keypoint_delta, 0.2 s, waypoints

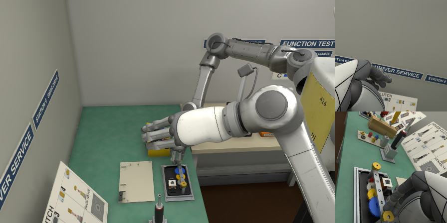R 89 904 934, -1 100 -3, -50 -3 -87, 15, tips 16 35 134, 26 66 136, 6 66 135, -11 47 60. L 26 381 497, -32 67 67, 91 3 41, 104, tips 9 10 133, 25 -112 135, 7 -113 135, -11 -113 131. Camera 1776, 2 56 83, 100 -4 0

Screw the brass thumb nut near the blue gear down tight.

R502500498495499484495500522t501515496i498491497m501494498r500500500 L500500500499500499499500499
